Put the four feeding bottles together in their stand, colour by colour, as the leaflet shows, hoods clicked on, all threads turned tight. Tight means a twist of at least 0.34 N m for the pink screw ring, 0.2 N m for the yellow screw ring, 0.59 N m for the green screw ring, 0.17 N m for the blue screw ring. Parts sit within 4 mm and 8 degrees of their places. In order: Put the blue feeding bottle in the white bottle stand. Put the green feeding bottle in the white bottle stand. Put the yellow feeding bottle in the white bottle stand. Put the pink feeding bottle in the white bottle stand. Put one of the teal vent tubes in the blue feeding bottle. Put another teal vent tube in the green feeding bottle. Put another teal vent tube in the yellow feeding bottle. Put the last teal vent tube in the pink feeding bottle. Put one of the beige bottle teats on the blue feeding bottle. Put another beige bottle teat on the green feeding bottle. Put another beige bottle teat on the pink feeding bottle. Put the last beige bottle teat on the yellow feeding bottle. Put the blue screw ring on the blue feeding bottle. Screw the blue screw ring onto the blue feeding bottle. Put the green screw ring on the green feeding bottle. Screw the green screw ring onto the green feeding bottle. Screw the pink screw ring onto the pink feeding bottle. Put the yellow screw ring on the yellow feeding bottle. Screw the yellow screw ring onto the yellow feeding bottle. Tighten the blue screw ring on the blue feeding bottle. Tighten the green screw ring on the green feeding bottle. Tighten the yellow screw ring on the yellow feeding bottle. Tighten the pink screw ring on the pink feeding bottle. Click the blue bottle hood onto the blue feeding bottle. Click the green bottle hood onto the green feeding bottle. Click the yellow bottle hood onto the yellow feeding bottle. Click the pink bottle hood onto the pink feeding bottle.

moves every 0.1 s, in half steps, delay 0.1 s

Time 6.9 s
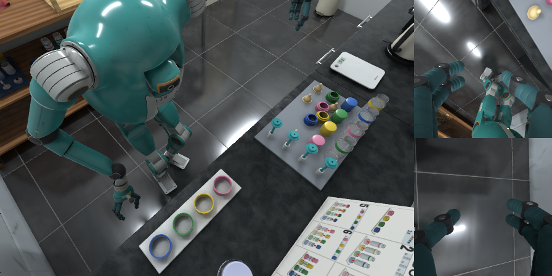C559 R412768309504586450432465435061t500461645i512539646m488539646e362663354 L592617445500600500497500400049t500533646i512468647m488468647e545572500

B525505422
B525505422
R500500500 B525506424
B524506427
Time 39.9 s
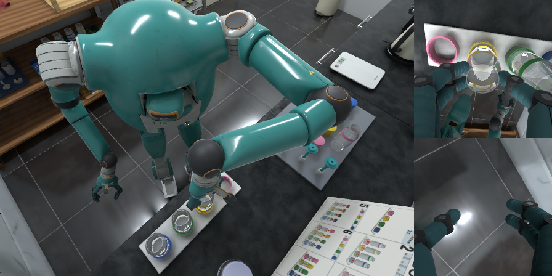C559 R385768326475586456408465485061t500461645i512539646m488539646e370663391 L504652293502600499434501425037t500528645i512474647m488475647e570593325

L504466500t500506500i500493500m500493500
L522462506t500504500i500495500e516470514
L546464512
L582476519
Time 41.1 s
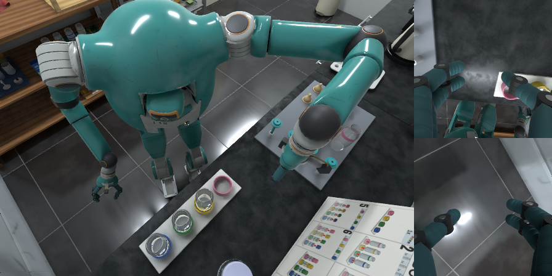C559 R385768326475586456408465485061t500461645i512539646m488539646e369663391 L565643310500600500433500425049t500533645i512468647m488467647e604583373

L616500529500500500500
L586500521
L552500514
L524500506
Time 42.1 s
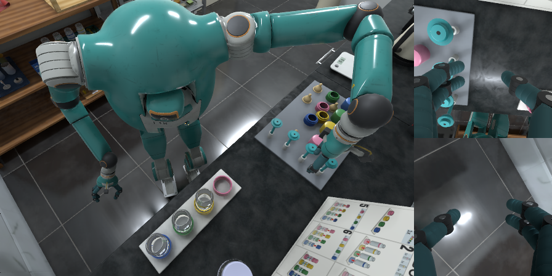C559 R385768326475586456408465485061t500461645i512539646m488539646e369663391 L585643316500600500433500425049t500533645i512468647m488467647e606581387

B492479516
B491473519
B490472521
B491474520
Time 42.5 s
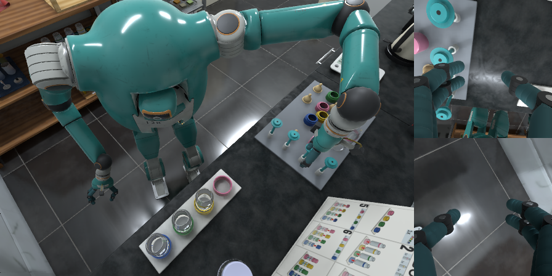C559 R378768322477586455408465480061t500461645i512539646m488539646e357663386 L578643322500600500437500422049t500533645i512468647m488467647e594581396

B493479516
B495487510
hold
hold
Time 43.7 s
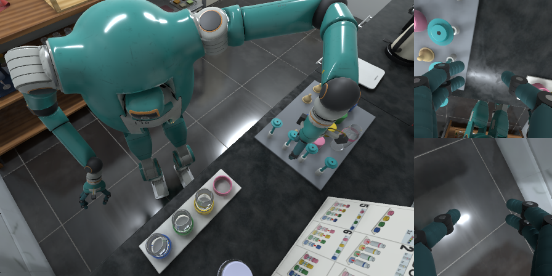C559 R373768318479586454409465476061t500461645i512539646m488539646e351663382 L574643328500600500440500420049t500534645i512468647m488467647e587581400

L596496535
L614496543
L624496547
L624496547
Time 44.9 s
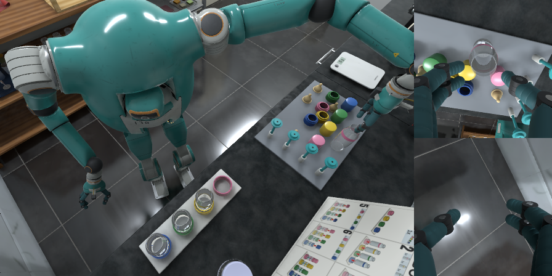C559 R373768318479586454409465476061t500461645i512539646m488539646e351663382 L632642351499600500440499420049t500534645i512468647m488467647e587581409

hold
L500520496
L500540492
L500544494
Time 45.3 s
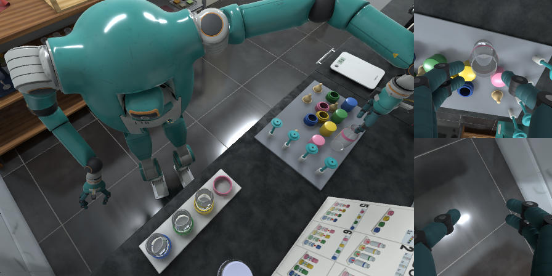C559 R373768318479586454409465476061t500461645i512539646m488539646e351663382 L632645350500600500440500420049t500534645i512468647m488467647e587582408

L500534498e500502496
L500520500
hold
hold
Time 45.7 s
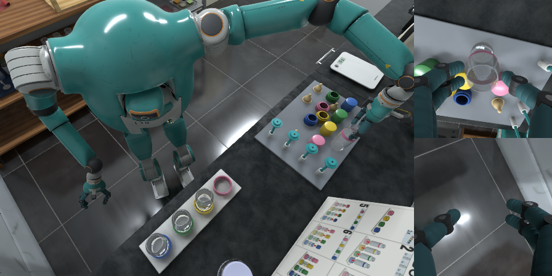C559 R373768318479586454409465476061t500461645i512539646m488539646e351663382 L632651349500600500440500420049t500534645i512468647m488467647e587583408

hold
Lt500495500i500506500m500505500
hold
Lt500495500i500506500m500505500
Lt500495500i500506500m500506500
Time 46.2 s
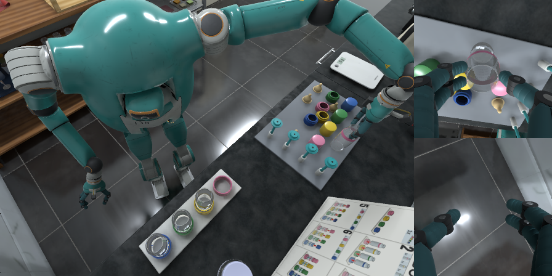C559 R373768318479586454409465476061t500461645i512539646m488539646e351663382 L632651350500600500440500420040t500529645i512473647m488472647e587583408

Lt500495500i500506500m500506500
Lt500498500i500502500m500505500
Lt500498499i500503499m500502499
Lt500492498i500506498m500505498
Lt500487496i500510497m500508497
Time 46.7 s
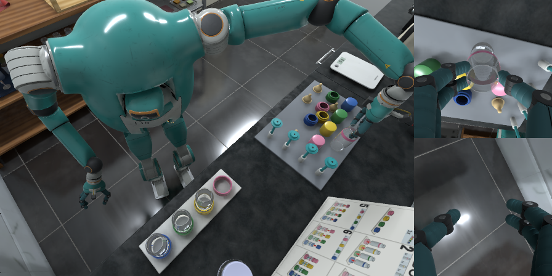C559 R373768318479586454409465476061t500461645i512539646m488539646e351663382 L632651350500600500440500420035t500527646i512476647m488475647e587583408

Lt500486496i500511497m500509498
L498492498t500486496m500510498
L498476498
L488448496m500510497
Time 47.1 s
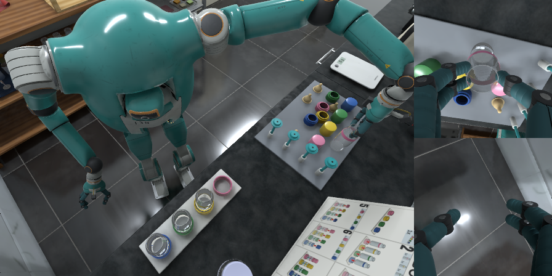C559 R373768318479586454409465476061t500461645i512539646m488539646e351663382 L632651349500600500440500420033t500526645i512476647m488476647e587583408

L470420490
L446408480500502500500
L418412471500504500500
L402422465500506500500
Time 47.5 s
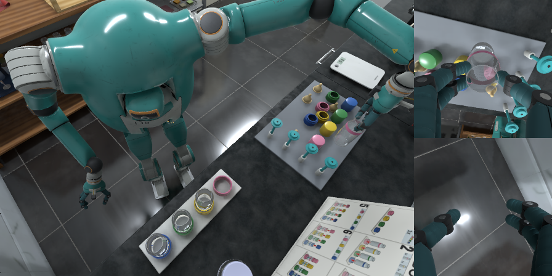C559 R373768318479586454409465476061t500461645i512539646m488539646e351663382 L623633346500600500440500420032t500526645i512476647m488476647e585577411

L394430463500506500500
L388448461500506502500
L380474457500508502500
L376496453500508502500e504500466
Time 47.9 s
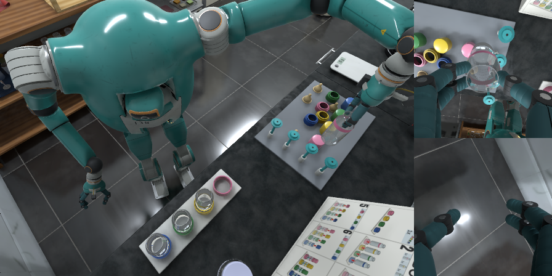C559 R373768318479586454409465476061t500461645i512539646m488539646e351663382 L603620339501600500437500423032t500526645i512476647m488476647e585575410

L374504453502506502500e504500454
L372508453502506502500
L372516455500506502500
L376524457498506502500
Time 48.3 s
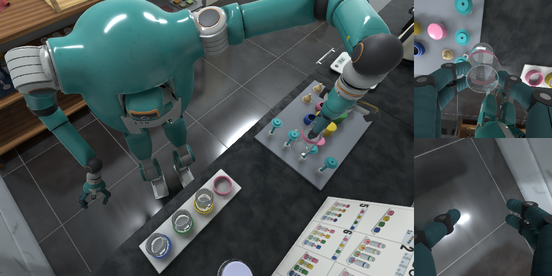C559 R373768318479586454409465476061t500461645i512539646m488539646e351663382 L571621327501600500432501427032t500526645i512476647m488476647e586577396

L376534457500508502500
L378540457500508502500e487518406
L380546457500506502500e479518402
L386546459500506502500e473522402
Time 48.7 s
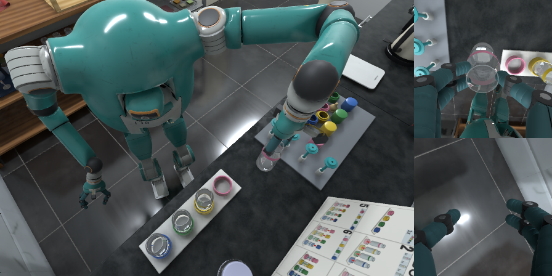C559 R373768318479586454409465476061t500461645i512539646m488539646e351663382 L545629317501600500428501430032t500526645i512476647m488476647e584580376

L390548463500506502500e467526404
L412538469500504502500
L440524479498504502500
L470514490
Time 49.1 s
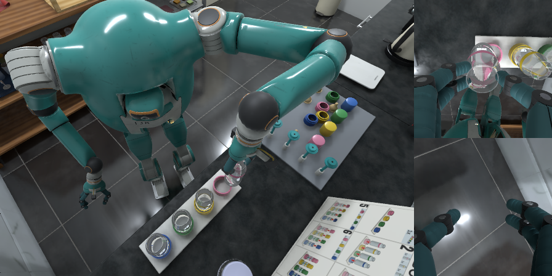C559 R373768318479586454409465476061t500461645i512539646m488539646e351663382 L525637310501600500426501433032t500526645i512476647m488476647e578584360

L490504498
L498500500
hold
hold
L496514502
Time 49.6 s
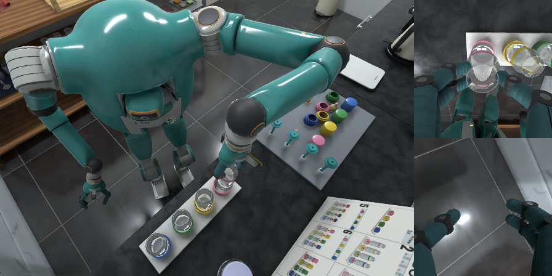C559 R373768318479586454409465476061t500461645i512539646m488539646e351663382 L521639308500600500425500434032t500526645i512476647m488476647e577586357

L492530504
L494546504
L498552502
L500542502
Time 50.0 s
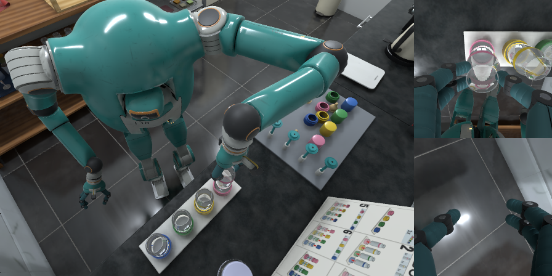C559 R373768318479586454409465476061t500461645i512539646m488539646e351663382 L520645309500600500425500434032t500526645i512476647m488476647e577589356

L502526500
L500512500
hold
hold
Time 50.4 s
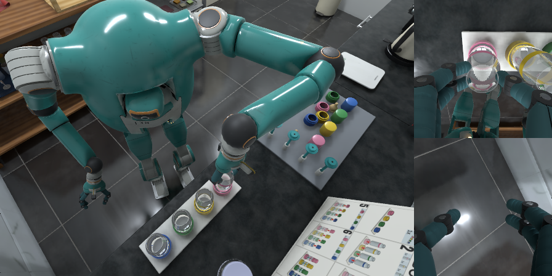C559 R373768318479586454409465476061t500461645i512539646m488539646e351663382 L520651309500600500425500434032t500526645i512476647m488476647e577592356

hold
Lt500493498i500506499m500505499
Lt500500501i500501500m500501500
L500498500t500502500i500499500m500499500
L500494500t500502500i500497500m500497500
L500478500t500503499i500496500m500496500
L500460500t500506500i500492500m500493500
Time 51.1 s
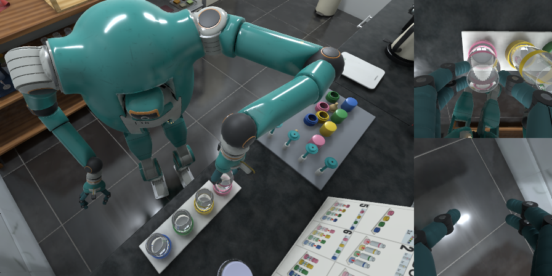C559 R373768318479586454409465476061t500461645i512539646m488539646e351663382 L520650309500600500425500434038t500528646i512474647m488474647e577591356

L500452500t500505500i500494500
L500454500t500503500
L500472500
hold
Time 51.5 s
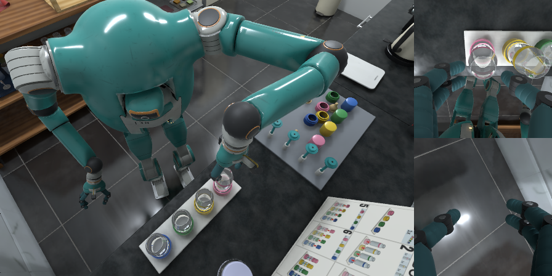C559 R373768318479586454409465476061t500461645i512539646m488539646e351663382 L520641309500600499425499434048t500533646i512468647m488468647e577588357

hold
hold
L500500500t500502501i500498500m500498500
Lt500512503i500488502m500488502
Lt500524504i500477503m500474503
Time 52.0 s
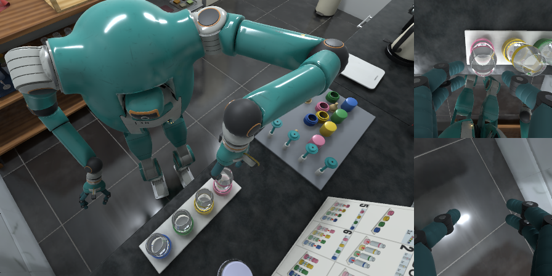C559 R373768318479586454409465476061t500461645i512539646m488539646e351663382 L520640309500600500425500434056t500537647i512464648m488464648e577587357

Lt500535500i500466500m500465500
Lt500530496i500470497m500475498
Lm500483497
Lm500492498
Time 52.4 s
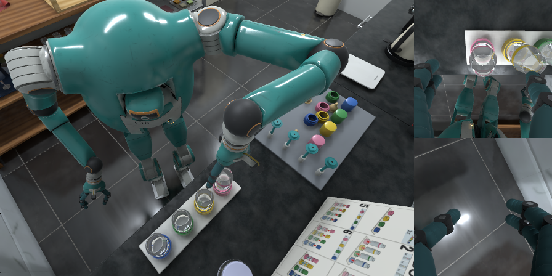C559 R373768318479586454409465476061t500461645i512539646m488539646e351663382 L520640309500600500425500434123t500572647i512431648m488432648e577587357

Lt500503499
Lt500501500
L502500502t500488501i500508500m500508500
L504500504t500487501i500512500m500512500
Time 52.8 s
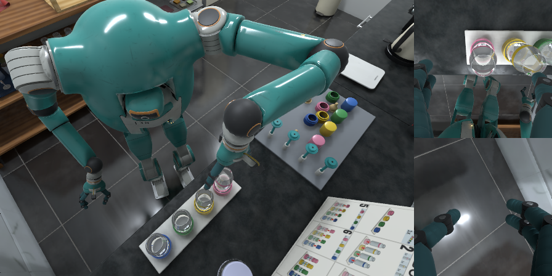C559 R373768318479586454409465476061t500461645i512539646m488539646e351663382 L520640309500600500425500434126t500573646i512429647m488429647e577587357

L510502510t500489500i500511500m500511500
L516504516t500493499i500510499m500510499
L524504524t500494499i500511499m500510499e514494530
L530504532t500494500i500511500m500510500e520492542
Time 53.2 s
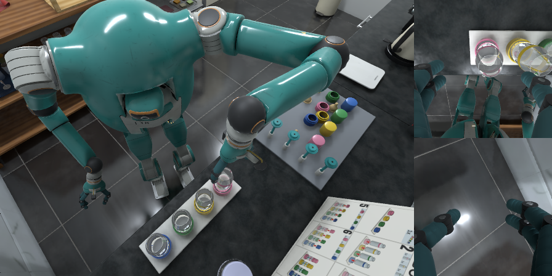C559 R373768318479586454409465476061t500461645i512539646m488539646e351663382 L522641312500600499425500434101t500560646i512442647m488443647e578587360

L538506540t500494500i500512499m500512500e522492552
L544508544t500493500i500513495m500512496
L546506546t500492500i500513490m500511492
L548506548502500498500t500492500i500513486m500513485
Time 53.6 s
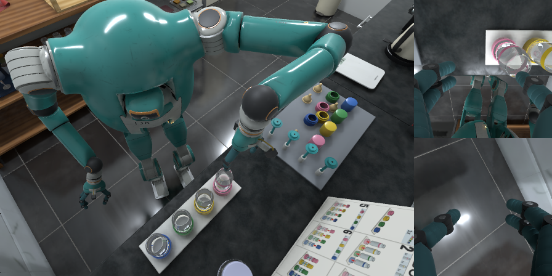C559 R373768318479586454409465476061t500461645i512539646m488539646e351663382 L531642321500600499425499434077t500552646i512459643m488458644e583585371

L548508550t500491496i500511489m500511488
L548508548t500491492i500510494m500510492
L548506548500500500500t500491489i500508498m500509497
L546506548t500488487m500506499
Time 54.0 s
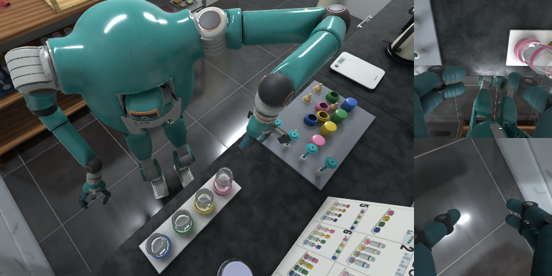C559 R373768318479586454409465476061t500461645i512539646m488539646e351663382 L541644332500600500425500434051t500540640i512473631m488472631e587583387

L548508550t500489491m500504500
L548508550t500492495
L548508548t500494499
L548508548t500495500
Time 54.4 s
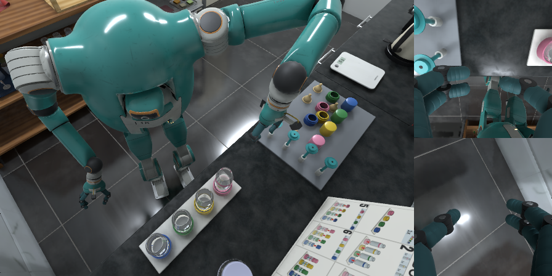C559 R373768318479586454409465476061t500461645i512539646m488539646e351663382 L551645343500600500425500434034t500528629i512477631m488477630e587579406

L546508548
L546506548
L544506546500500498500
L540506540
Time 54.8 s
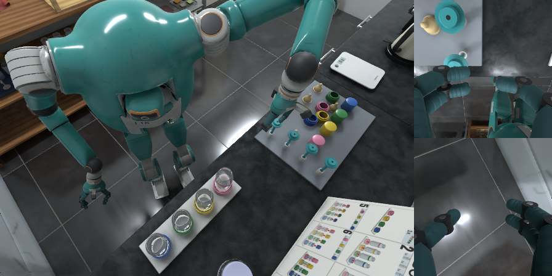C559 R373768318479586454409465476061t500461645i512539646m488539646e351663382 L562647353500600500425500434030t500524629i512477631m488477631e582573421

L534510534
L526512526
L518512516
L510510508
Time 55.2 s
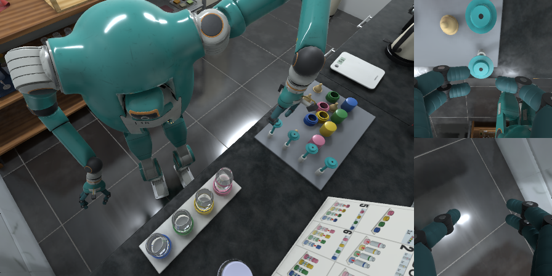C559 R373768318479586454409465476061t500461645i512539646m488539646e351663382 L568649360500600500425500434030t500524629i512477631m488477631e577568430

L504506504
hold
hold
hold
L496518498
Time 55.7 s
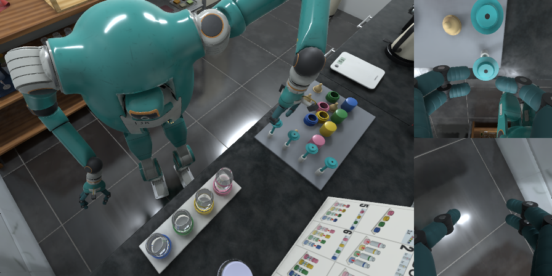C559 R373768318479586454409465476061t500461645i512539646m488539646e351663382 L569650361500600500425500434030t500524629i512477631m488477631e576568431

L492534496
L494538498
L498530500
L500516500
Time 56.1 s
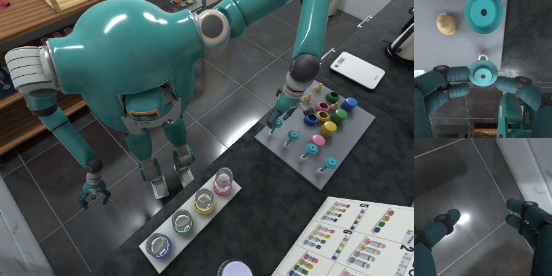C559 R373768318479586454409465476061t500461645i512539646m488539646e351663382 L568656361500600500425501434030t500524629i512477631m488477631e578569428

hold
Li500501500m500501500
Lt500497499i500503499m500503499
Lt500495498i500505499m500505499
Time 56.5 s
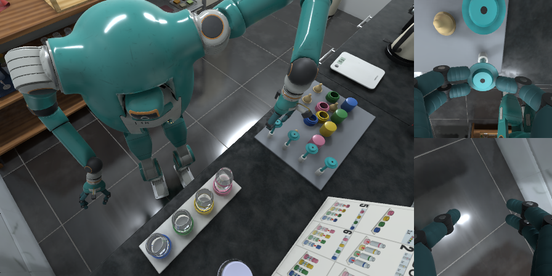C559 R373768318479586454409465476061t500461645i512539646m488539646e351663382 L568658361501600500425501434029t500524629i512477630m488477630e578570428

Lt500495498i500505499
L500498500m500504499
L500484500t500497499i500503499
L500468500t500498500i500502500m500502500
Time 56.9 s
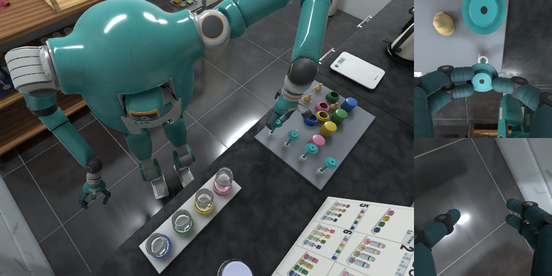C559 R373768318479586454409465476061t500461645i512539646m488539646e351663382 L568658361500600500425501434020t500519627i512482629m488482629e578570428

L500452500i500503500e492496516
L498442498t500497500m500503500
L490436488i500504499m500503499
L476436476t500496499m500504499
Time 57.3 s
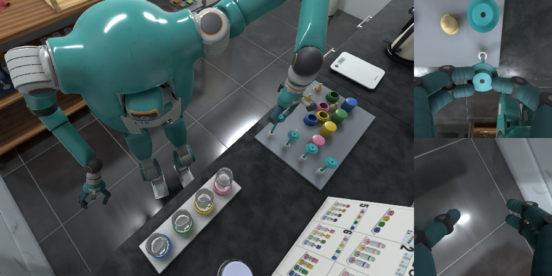C559 R373768318479586454409465476061t500461645i512539646m488539646e351663382 L568648360501600500425500434019t500519628i512483630m488483630e576569431

L450444450t500496498
L425458427500500502500t500495498i500504499m500504499
L411462413
L407462411
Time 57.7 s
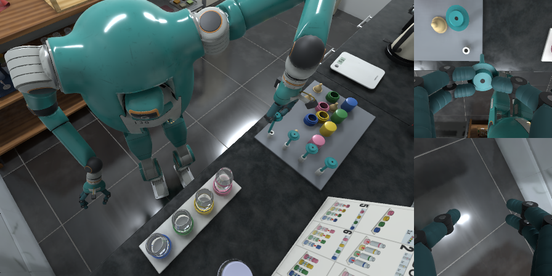C559 R373768318479586454409465476061t500461645i512539646m488539646e351663382 L555635348500600500425500434018t500518629i512483631m488483630e584575412

L405462411e515528340
L405462411502500502500e491512340
L405462409e471502344
L405468409
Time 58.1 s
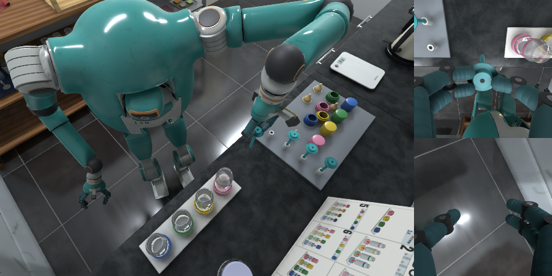C559 R373768318479586454409465476061t500461645i512539646m488539646e351663382 L535626327500600501425501434018t500518629i512483631m488483630e584579377

L403480409
L403494407
L403498407
L401500405
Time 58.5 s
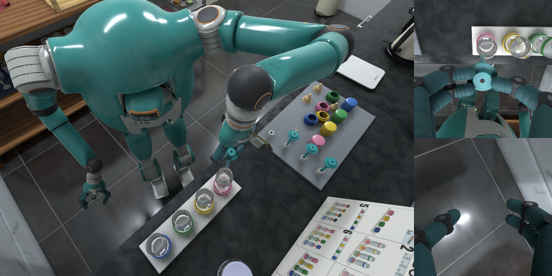C559 R373768318479586454409465476061t500461645i512539646m488539646e351663382 L517623309500600501425501434018t500518629i512483631m488483631e573579355

L403502407
L403502407e401492423
L403500405
L405500407
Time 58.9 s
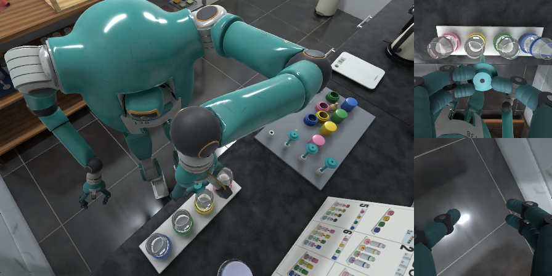C559 R373768318479586454409465476061t500461645i512539646m488539646e351663382 L496623288501600501425501434018t500518629i512483631m488483630e552578333

L411502411
L419502419
L441502441
L466502464
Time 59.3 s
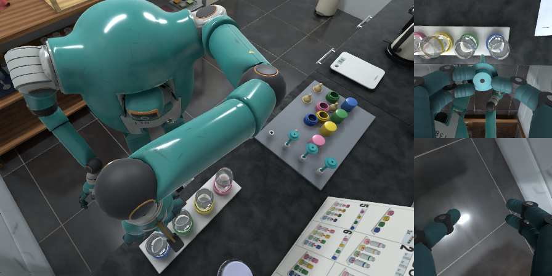C559 R373768318479586454409465476061t500461645i512539646m488539646e351663382 L477623268501600501425501434018t500518629i512483631m488483630e526577321

L486500482
hold
L500500498
hold
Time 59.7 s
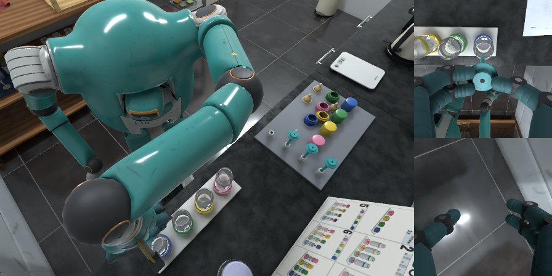C559 R373768318479586454409465476061t500461645i512539646m488539646e351663382 L472623263500600500425500434018t500518629i512483631m488483630e518577320

L500504498
L502518498
L502538498
L502558494
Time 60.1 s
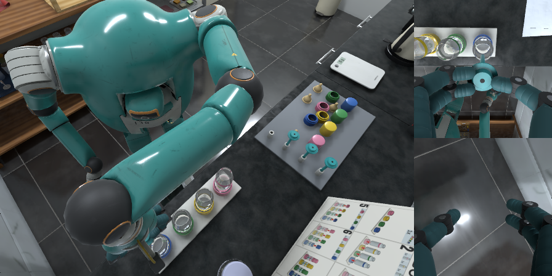C559 R373768318479586454409465476061t500461645i512539646m488539646e351663382 L472624263500600500425500434018t500518629i512483631m488483630e518578320

L502572494
L500574496
L502568498
L500554500
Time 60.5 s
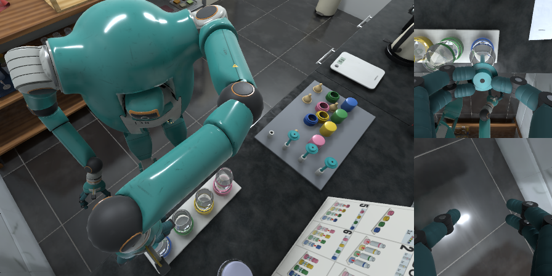C559 R373768318479586454409465476061t500461645i512539646m488539646e351663382 L472639262500600500425500434018t500518629i512483631m488483630e520586319

L500536500
L500526500
L500524500
L500514500
